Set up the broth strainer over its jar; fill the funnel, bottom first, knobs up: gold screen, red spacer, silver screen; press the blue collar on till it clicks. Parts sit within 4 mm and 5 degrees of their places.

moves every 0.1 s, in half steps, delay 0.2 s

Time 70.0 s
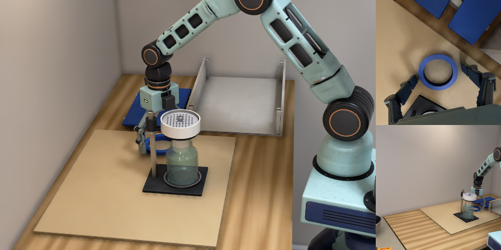C530 R471728624500600500577500564126e534606589

R500500500500500500500
hold
hold
hold
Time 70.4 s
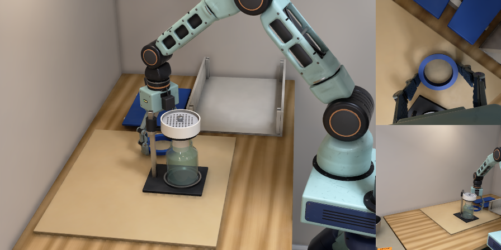C530 R471728624500600500577500563105e533606588

hold
hold
R500488500
R500474500
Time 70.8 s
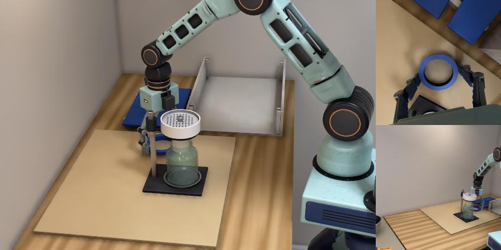C530 R471728624500600500577500564105e533606589

R500450497
R502428496
R502408493
R504398489
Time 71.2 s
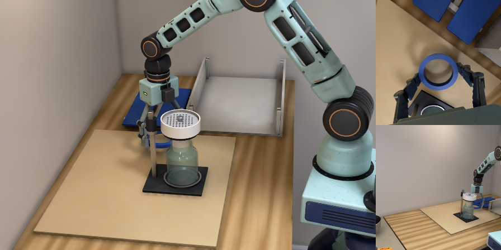C530 R471720624500600500577500563105e536604587

R507396482
R509398475
R510402464
R515406453
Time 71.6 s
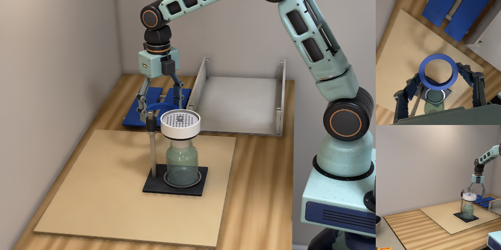C530 R472698621500600501577500563105e545597583

R519414443
R523426432499498498500
R529444420
R532462410
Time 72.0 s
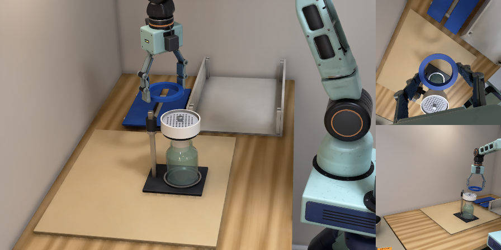C530 R476678610500600501577500563105e555591576

R531484406
R529502412
R524518429
R517526449
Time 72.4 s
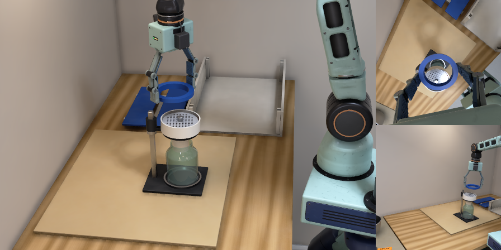C530 R483671590500600501577499564105e566587570

R508524468
R503518485
R502510496
R500504500
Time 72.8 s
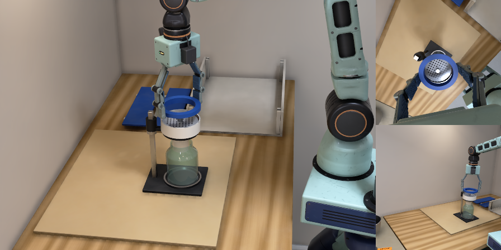C530 R486676580500600501577499564105e571586567

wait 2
R500502500
R500506500
R499508498
R500510497
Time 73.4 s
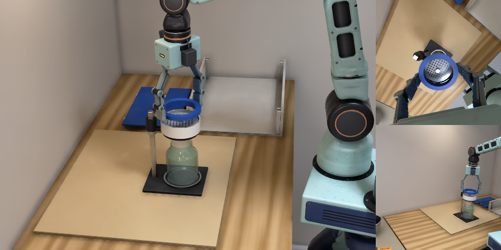C530 R486677580500600500577500564105e571586567

R500510497
R502510499
R500510500
R500510500
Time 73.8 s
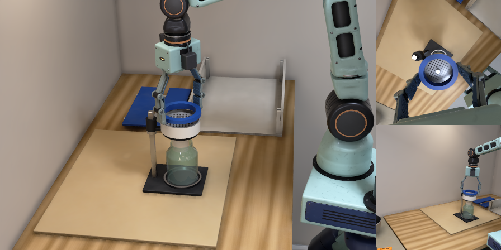C530 R486679580500600501577500564105e571586567

R500510500
R500510500
R500510500
R500512500
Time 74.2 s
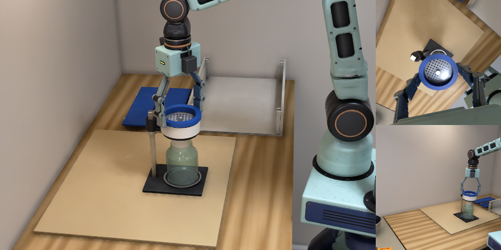C530 R486681580500600500577500564105e570586567

R500516500
R500520500
R500524500
R500526500
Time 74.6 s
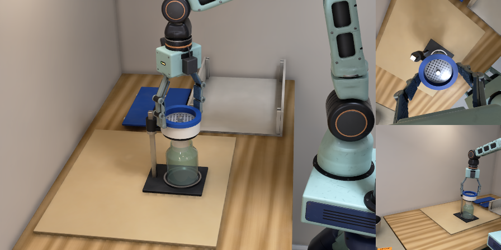C530 R486682580499600500577501564105e570586567

R500526500499500498500
hold
hold
hold
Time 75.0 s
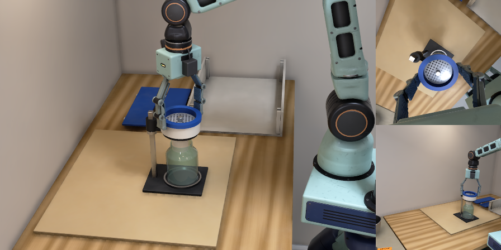C530 R486683580499600500577500563105e570586567

R500514500
R500508500
R500504500
R500500500
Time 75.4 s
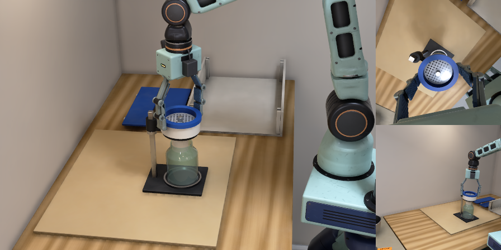C530 R486683580499600500577501563104e570586567

R500496500
R500492500
hold
hold
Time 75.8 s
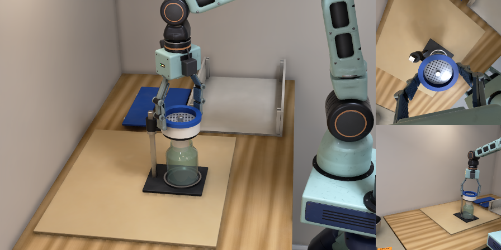C530 R486683580500600500577500564104e570586567

hold
R500502500
R500508500500500500518
hold
hold
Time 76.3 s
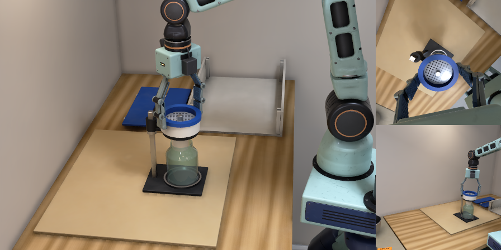C530 R486683580500600500577500564104e570586567

hold
hold
R500490500
R502476499
